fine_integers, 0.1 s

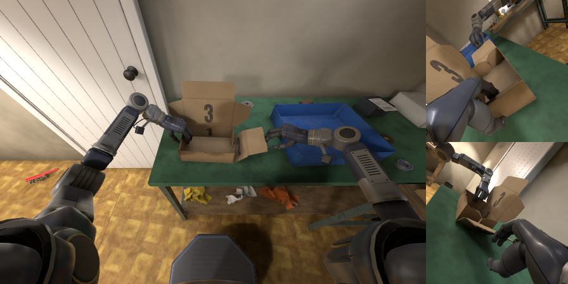R 503 -255 75, 23 46 -86, 39 76 51, 32, tips 15 23 124, 24 70 125, 6 70 125, -10 40 66, -22 39 59. L 537 140 52, 1 -15 -99, 5 99 -15, 31, tips 15 -23 125, 24 -69 125, 7 -70 126, -10 -40 65, -22 -39 59. Base. Head 0 50. Camera 108 0 553, 64 0 -77, 0 -100 0
50276,-25548,7496,6812,28322,7822,3181,1510,2333,12436,2402,6985,12518,633,7043,12530,-977,4037,6571,-2159,3884,5909,53681,13969,5154,769,31151,-2294,3095,1537,-2344,12477,2385,-6921,12498,684,-6957,12554,-1003,-4012,6541,-2159,-3898,5909,0,0,0,3,8714

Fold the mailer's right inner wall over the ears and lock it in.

50509,-23548,8693,6472,28361,8022,3142,1522,2330,12438,2407,6998,12519,636,7025,12533,-979,4041,6552,-2104,3885,5872,53563,13810,4298,850,31365,-2150,3116,1524,-2357,12476,2383,-6928,12496,680,-6949,12558,-1018,-4129,7091,-2133,-3897,5912,0,-7,0,6,8708
